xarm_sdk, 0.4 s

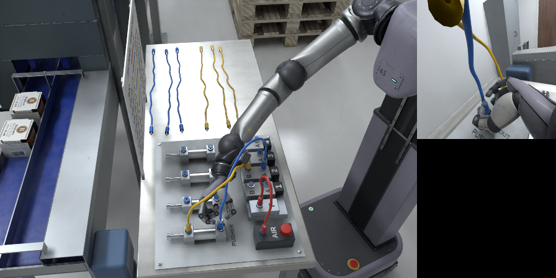R 666 107 74, 5 89 -46, 100 -5 0, 14, tips 14 21 91, 14 58 91, 6 37 62, -8 34 55. Base. Camera 897 544 893, -29 -62 -73, -91 42 -1
arm.set_servo_cartesian([666.1, 107.4, 73.6, 179.7, -62.7, 87.1])
arm.set_gripper_position(145)
arm.move_thumb(14.5, 20.9, 90.6)
arm.move_index(14.4, 57.9, 91.3)
arm.move_middle(5.5, 36.6, 61.9)
arm.move_ring(-8.3, 33.9, 55.2)
base.move(0.0, 0.0, 0.0)

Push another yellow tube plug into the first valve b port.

arm.set_servo_cartesian([648.4, 45.5, 75.6, 179.9, -68.4, 84.3])
arm.set_gripper_position(143)
arm.move_thumb(14.5, 20.4, 90.5)
arm.move_index(14.4, 58.0, 91.2)
arm.move_middle(5.5, 35.9, 61.4)
arm.move_ring(-8.3, 33.6, 55.0)
base.move(-0.1, 0.1, 0.0)
